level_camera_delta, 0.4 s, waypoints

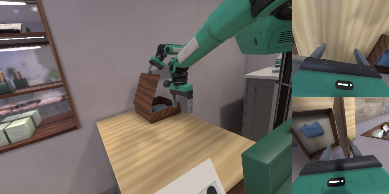R 27 130 985, -53 80 -27, -71 -60 -37, 61. L 143 262 609, 1 100 0, -48 0 88, 96. Base. Camera 434, -4 29 96, 99 14 0

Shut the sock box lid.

R566559534495500509499 L500500500 B500500500
